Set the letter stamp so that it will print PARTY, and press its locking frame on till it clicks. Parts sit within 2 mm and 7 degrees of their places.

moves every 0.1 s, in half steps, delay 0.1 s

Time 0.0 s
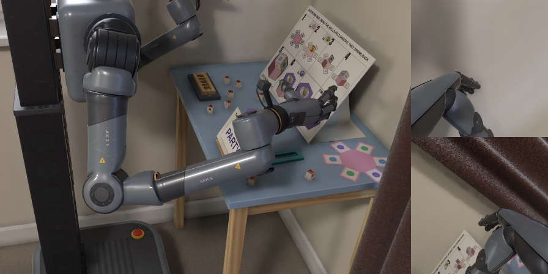C535 R569643507522498598597506478096t517487622i529606624m506607625r482607621e456684455 L516635650583514554554504416096t517513622i529394624m506393625r482393621e426690609

hold
R500494500 L500494500
R500482500e500482500 L500482500e500482500
R500466500e499464502 L500466500e498464499
R500452500e501454498 L500452500e502456501
R498448499e504454495 L498448499e508458500
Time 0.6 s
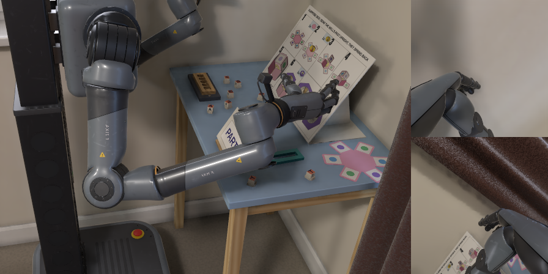C535 R569638507522498598597506478096t517487622i529606624m506607625r482607621e456680455 L516629650583514554554504416096t517513622i529394624m506393625r482393621e426686609

R500450500e503456497 L500450500e506458500
R500456500e500458500 L500458500e500458500
R500460500e500458500 L500460500e498458499
R500468500e496460505 L499466502e492458500
R500482500e494472507 L500482500e487468501
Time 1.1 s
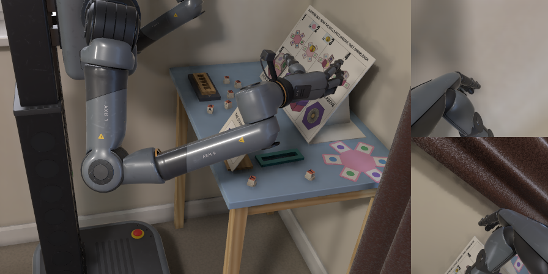C535 R569625507522498598597506478096t517487622i529606624m506607625r482607621e457668454 L516617650583514554554504416096t517513622i529394624m506393625r482393621e427675609

L500496500
L500500500
hold
R500498500
hold
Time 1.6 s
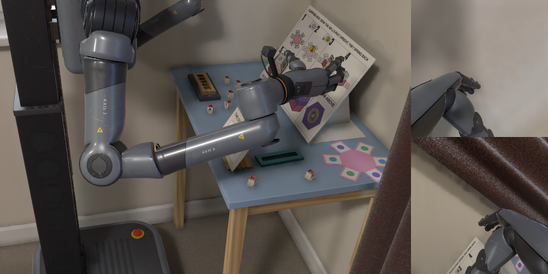C535 R569624507522498598597506478096t517487622i529606624m506607625r482607621e456665455 L516615650583514554554504416096t517513622i529394624m506393625r482393621e426671609

Rm500498500
Rm500481498r501487501
Rm500453484r503461495
Ri500499500m500444461r505440469
Rm500461456r503450452
Rm500485469r501476454
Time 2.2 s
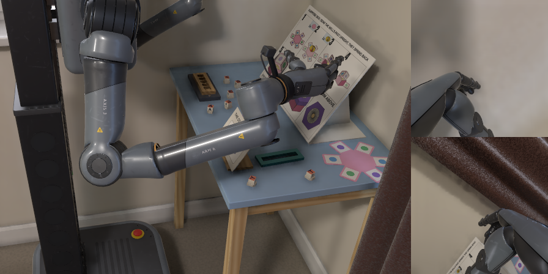C535 R569624507522498598597506478074t517487622i529605624m506551597r487552603e456665455 L516615650583514554554504416096t517513622i529394623m506393625r482393621e426671609

Rm500497487
Rm500499496
hold
R496502499509498505500m500500499 L512516495498504506500
R492506500520494510500 L530538488496508515500
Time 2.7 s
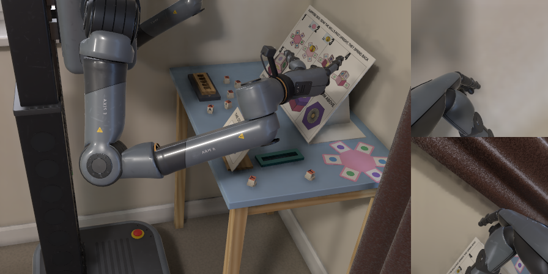C535 R569624507522497598597506478071t517487622i529605624m506544576r487540567e456665455 L516616650583514554553504416096t517513622i529394623m506393625r482393621e426671609

R487512494533492516500 L547558482493514525500
R485516487545490523500 L558570479492518529500
R484520475560490529500 L562576478491522531500e510500503
R485522465572490533500 L560578478492522529500e510500507
R488524453578494534500e460510555 L546582478491522531500e504500501
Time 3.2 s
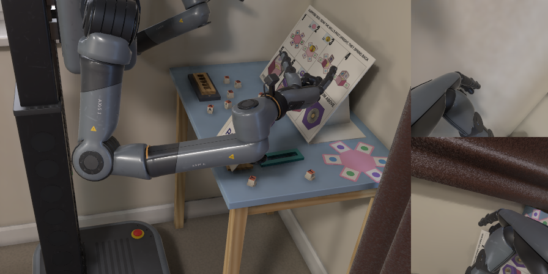C535 R565626503518461590595532495071t517487622i529605624m506544575r487540567e450668464 L530634644584537539538510408096t517513622i529394623m506393625r482393621e428671608

R495524445580500535500e462506554 L527586478488520534500e495500496
R505524439580504535500e468504553 L491580481489514538500e479500494
R511524439579506537500 L450572484493506540500e460500489
R517524440576508538500 L429568486493500540500e450498486
R522524444574508540500 L425564487493498540500e450494486
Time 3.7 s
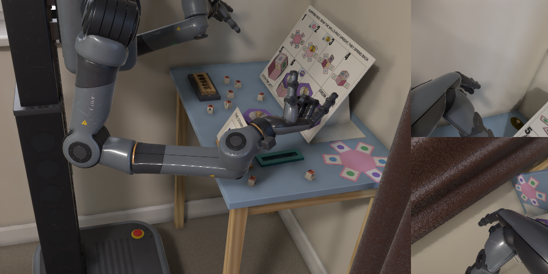C535 R567631486540419543580553527071t517487622i529605624m506544575r487540567e441669477 L528656639570566525523512404096t517513622i529394623m506393625r482393621e424671606

R528522452573508542500 L425564487494498542500e452492486
R532518461572506545500 L426566490494498542500e454492487
R533516472572506545500 L426568490493498540500e456492487
R531514478570506547500 L425568487493498540500e458490488
R529510487570506547500 L425568487494496542500e462488487
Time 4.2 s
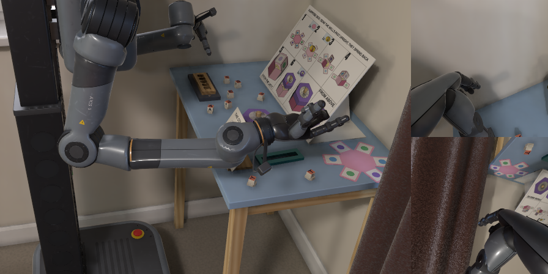C535 R576637473572432485561551561071t517487622i529605624m506544575r487540567e439669477 L507675636541589522520515403096t517513622i529394623m506393625r482393621e410669603

R526510497570506547500 L427568488494498542500e466488488
R521516506569506549500 L429568488495498540500e465488490
R517520513567508550500e552452396 L428570490495498540500e469488491
R512524518564510551500e557462431 L426570490495498540500e472488482
R506530524562512553500e558476458 L426572490492498542500e476490475
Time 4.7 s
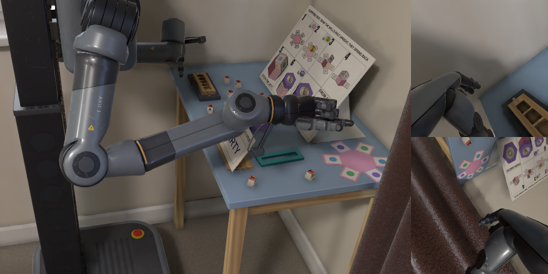C535 R582643472588490454547527584071t517487622i529605624m506544575r487540567e447659447 L486694632504598518516518403096t517513622i529394623m506393625r482393621e400665600

R503538528559514556500e560486478 L431572487492498537500
R502546530556514558500e562496493 L433576485491496531500
R501552532554516559500 L443584482488496513500
R500556531549516562500 L455590477482496491500
R500558531547516563500 L464596473476494475500
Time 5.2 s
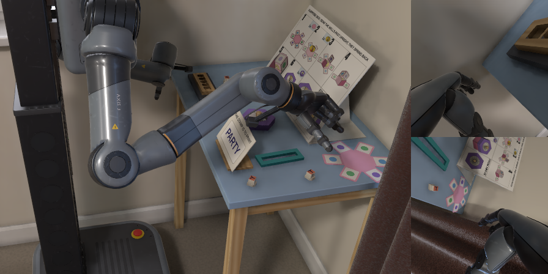C535 R583658480569558456551505586071t517487622i529605624m506544575r487540567e463656442 L467716628481598509515512402096t517513622i529394623m506393625r482393621e392662595

R499558533544516564500 L468596472476492468500
R500556535544516566500 L469598470474492466500e456466494
R500550535545514569500 L471600471474492466500e460468501
R500538535544514566500 L470600473474492466500e470474502
R501522534541512561500 L470600473474494466500e479482502
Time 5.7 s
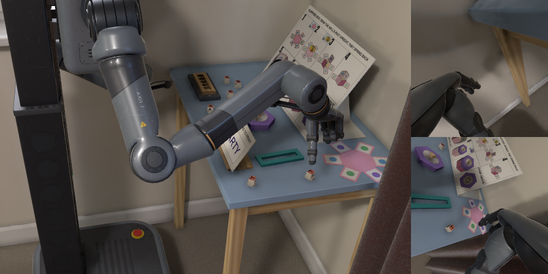C535 R581673489520596480559504581071t517487622i529605624m506544575r487540567e481657449 L460740620507599487520486403096t517513622i529394623m506393625r482393621e381654591

R500508531537508552500 L471600471474494466500e489490503
R499496527534506543500 L471600471474494466500
R498490520524506532500 L474590476475494470500
R499490512516504523500 L479578479478494475500
R500494506511502513500 L487550486486496484500
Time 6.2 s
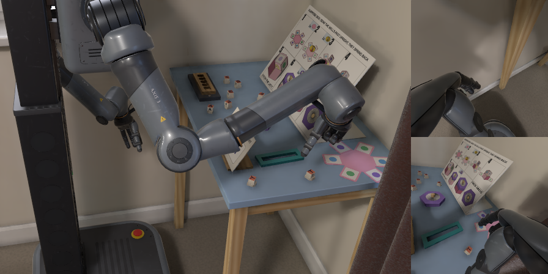C535 R579675498473595513563507578071t517487622i529605624m506544575r487540567e495655457 L453769611538585464517455412096t517513622i529394623m506393625r482393621e379652591

hold
hold
L500500500500500500500
hold
Rt500501500i500497501
R482508497t500506502i499488502
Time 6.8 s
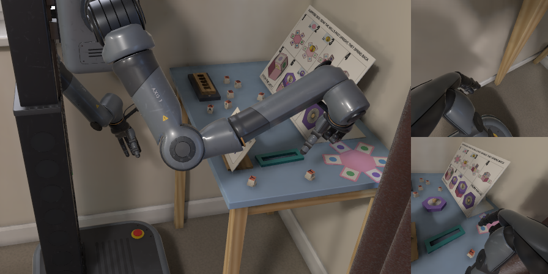C535 R579674499470594517563506577071t517487622i529605624m506544575r487540567e497655458 L452773610543581461515450414096t517513622i529394623m506393625r482393621e381654590

R457518492500502500500t500512502i498484501
R432526489t500514501i499487500e432532489
R416532487500502500500t500511500i499490500e416532489
R409536485500504500500t500509499i499489500e404528487 L498500501
R407538484t500511500i499488500e399520488
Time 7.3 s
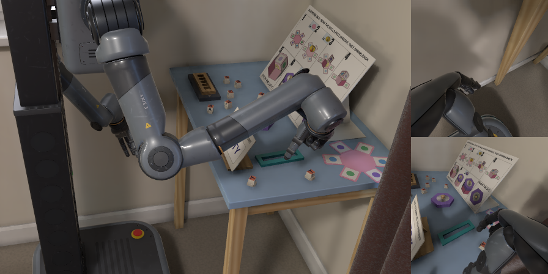C535 R566680497470594517564506577047t517502624i527587625m506544575r487540567e483661456 L452773610543581461515451414096t517513622i529394623m506393625r482393621e381654590

R413542486499502502500t500513500i499489500e402514493 L500500500
R419546485499502502500t500511500i500495500e407508497
R434542490t500509500i500495500
R452536493500502500500t500503500i500499500
R474522497t500505499i499489498m500500499r500500498
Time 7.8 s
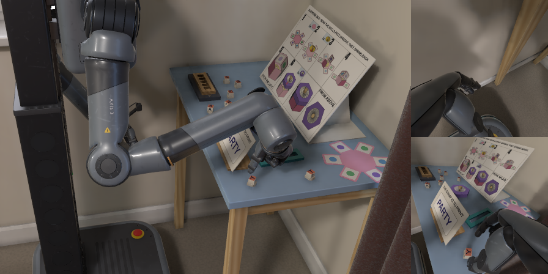C535 R544691493471594518566506575024t517518624i526573625m506544575r487540567e458664455 L452773610543581461515451414096t517513622i529394623m506393625r482393621e381654590

R490510497t500501500i500498500m500499500r500500499
Rt500503500i500497500m500499500
Rt500514497i499490497m500500498r500501498
Rt499501500i500502500m500501500r500500501
R507510506t500498501
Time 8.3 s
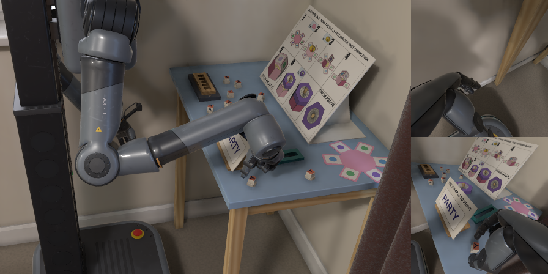C535 R541694493471594518567506574013t517525623i525565624m506543574r487540566e453664455 L452773610543581461515451414096t517513622i529394623m506393625r482393621e381654590

R517524515500498500500
R518532516499496502500
R514530510t500499500
R507526504
R501524502501500498500
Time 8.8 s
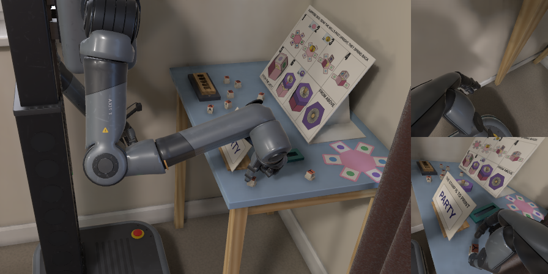C535 R544699495470594518565507575018t517523624i526570625m506544575r487540567e457665456 L452773610543581461515451414096t517513622i529394623m506393625r482393621e381654590

R498516501
R500506500
hold
R500500500
Rt500502500
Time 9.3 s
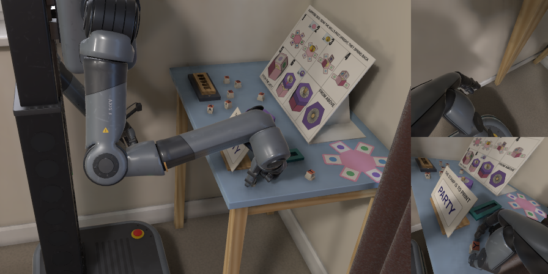C535 R544703495470594518565507575018t517522624i526570625m506544575r487540567e457665456 L452773610543581461515451414096t517513622i529394623m506393625r482393621e381654590

Rt500506500i500496500
hold
Rt500505500i500496500
Rt500504500i500496500
Rt500504500i500496500
Rt500505500i500496500
